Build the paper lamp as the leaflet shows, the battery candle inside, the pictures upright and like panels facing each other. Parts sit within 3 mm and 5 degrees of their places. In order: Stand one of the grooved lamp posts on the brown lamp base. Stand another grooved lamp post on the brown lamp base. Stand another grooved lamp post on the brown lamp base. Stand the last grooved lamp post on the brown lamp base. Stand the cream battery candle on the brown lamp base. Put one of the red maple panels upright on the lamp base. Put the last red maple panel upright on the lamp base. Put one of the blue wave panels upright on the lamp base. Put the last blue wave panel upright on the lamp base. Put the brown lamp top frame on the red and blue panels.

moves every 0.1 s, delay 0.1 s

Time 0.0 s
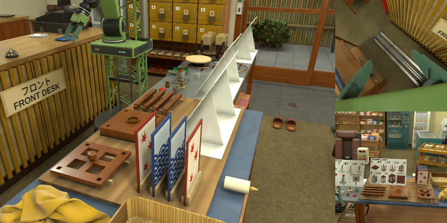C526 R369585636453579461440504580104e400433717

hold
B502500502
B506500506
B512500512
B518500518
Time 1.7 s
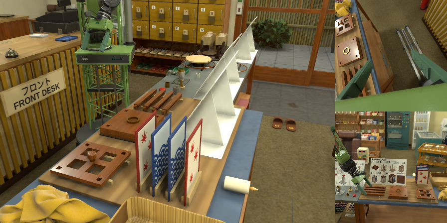C526 R416584576473579445412503548104e411433665

B565469565
B563466565
B560464564
B557462563
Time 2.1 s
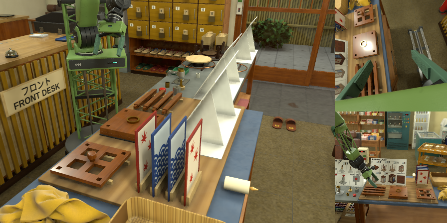C526 R437585556485579441405503530104e415433642

B553460561
B549460558
B544461555
B538462552
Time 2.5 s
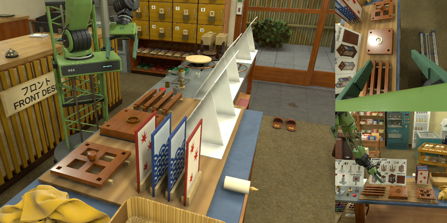C526 R453585544496579439401503512104e417433624

B534463549
B529466544
B524469539
B520473534
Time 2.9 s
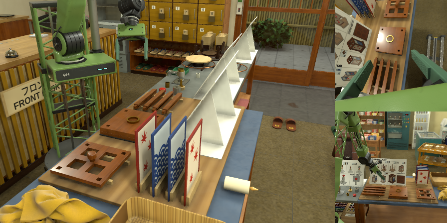C526 R465585539504579439400503497104e418433612

B517478528
B512482522
B508486517
B505492511
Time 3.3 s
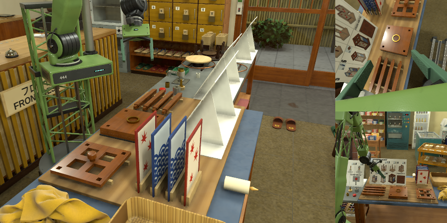C526 R470585537509579440401503489104e418433606

B502496504
hold
hold
hold
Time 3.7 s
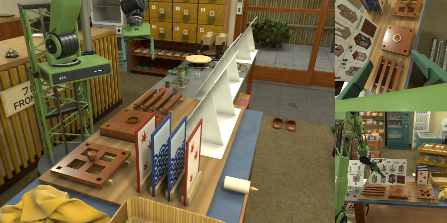C526 R471584537510579440401504488104e417433605

hold
hold
hold
R501502500500500500460
R502506500501500501460
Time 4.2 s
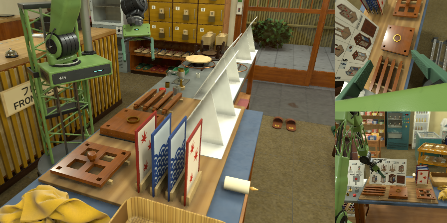C526 R471585537510579440401504488104e417433605

R504514497502503501460
R505520493502509500460
R504523489503520496460
R501521489504529493466
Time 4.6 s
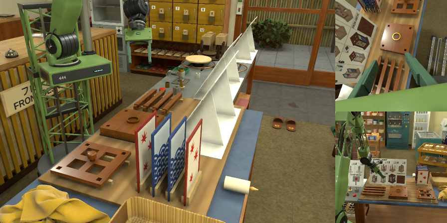C526 R473590536506581441400503494063e424436601

R500518491504535491500
R501516495503538491500
R502515499503539491500
R504514502503539490500
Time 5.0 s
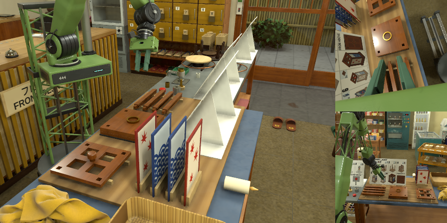C526 R473598532488584448411515544029e434443594

R505513504504539491500
R506512506504539491500
R507512508505538492500
R508511510506538492500
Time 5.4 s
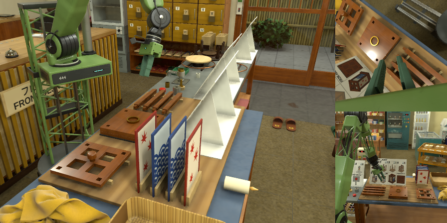C526 R475604534474590464455521587029e441449589

R509511512507539493500
R510511512507539494500
R510510513508539495500
R510509514510539495500
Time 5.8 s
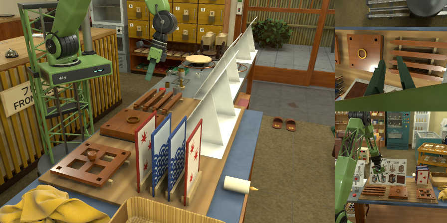C526 R479609539470595490513515598029e445454582

R511508514511539496500
R511507513512538497500
R512507514513538498500
R512507514514538499500
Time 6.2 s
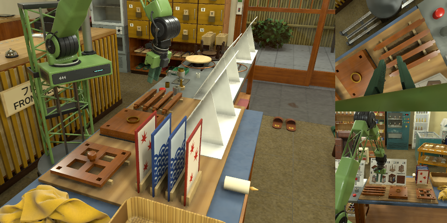C526 R484613545478595521567499574029e445458573

R512506514515537500500
R513506513517537501500
R513506513518536502500
R514507513519535503500
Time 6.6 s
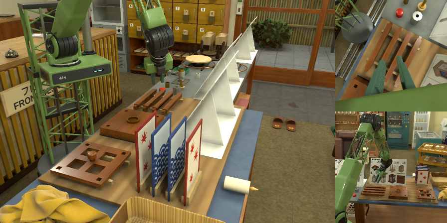C526 R490615551499587548596488524029e444463563

R514510513519533504500
R514513512518529504500
R510518510514520504500
R506521507509511503500
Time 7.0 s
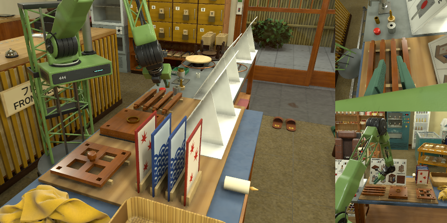C526 R497620556523572565596495473029e445471553

R502517504504505501500
R500509502
R499503501500500500500
hold
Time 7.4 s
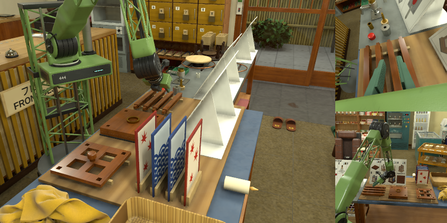C526 R498626558528567568593500463029e449478548

hold
hold
R500502500
R500506500
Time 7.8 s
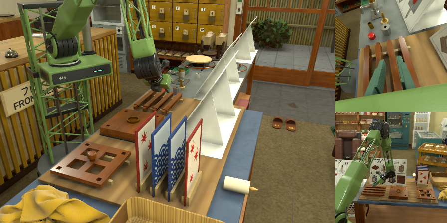C526 R498627558528567569593500463029e449478548

R500515500
R499524499
R499528499
R499526499
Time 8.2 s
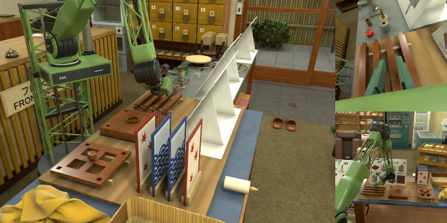C526 R498633558528567569593500463029e452483545

R500519500
R500510500
hold
hold
